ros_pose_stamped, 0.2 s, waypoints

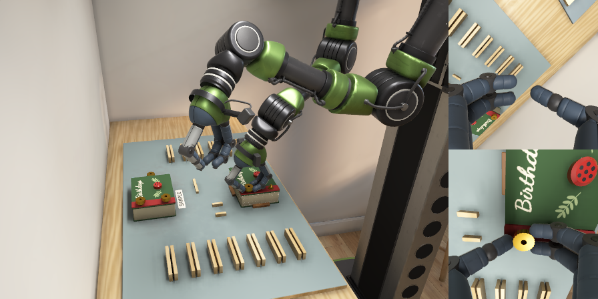R 453 30 880, 0 0 -100, -98 -18 0, 18, tips 0 -19 130, 12 16 132, -12 14 131. L 617 266 1112, 12 18 -98, 75 63 21, 16, tips 0 17 129, 12 -16 131, -12 -16 131. Base. Camera 726 867 1484, -21 -85 -48, -97 23 1
right_pose: {position: {x: 0.4535, y: 0.0299, z: 0.8795}, orientation: {x: 0.767, y: -0.641, z: 0.000, w: 0.003}}
right_gripper: {position: 0.0175}
right_thumb: {thumb_x: 0.0000, thumb_y: -0.0194, thumb_z: 0.1300}
right_index: {index_x: 0.0115, index_y: 0.0158, index_z: 0.1315}
right_middle: {middle_x: -0.0115, middle_y: 0.0145, middle_z: 0.1314}
left_pose: {position: {x: 0.6172, y: 0.2663, z: 1.1121}, orientation: {x: 0.419, y: 0.902, z: 0.108, w: 0.017}}
left_gripper: {position: 0.0156}
left_thumb: {thumb_x: 0.0000, thumb_y: 0.0170, thumb_z: 0.1291}
left_index: {index_x: 0.0115, index_y: -0.0156, index_z: 0.1305}
left_middle: {middle_x: -0.0115, middle_y: -0.0159, middle_z: 0.1305}
base: {forward: 0.0000, left: 0.0000, turn_left: 0.000}

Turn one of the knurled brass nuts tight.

right_pose: {position: {x: 0.4545, y: 0.0304, z: 0.8789}, orientation: {x: 0.776, y: -0.631, z: -0.003, w: 0.000}}
right_gripper: {position: 0.0011}
right_thumb: {thumb_x: 0.0000, thumb_y: -0.0124, thumb_z: 0.1250}
right_index: {index_x: 0.0115, index_y: 0.0098, index_z: 0.1275}
right_middle: {middle_x: -0.0115, middle_y: 0.0095, middle_z: 0.1274}
left_pose: {position: {x: 0.6175, y: 0.2666, z: 1.1119}, orientation: {x: 0.419, y: 0.902, z: 0.108, w: 0.017}}
left_gripper: {position: 0.0154}
left_thumb: {thumb_x: 0.0000, thumb_y: 0.0162, thumb_z: 0.1289}
left_index: {index_x: 0.0115, index_y: -0.0154, index_z: 0.1303}
left_middle: {middle_x: -0.0115, middle_y: -0.0160, middle_z: 0.1304}
base: {forward: 0.0002, left: 0.0001, turn_left: 0.000}
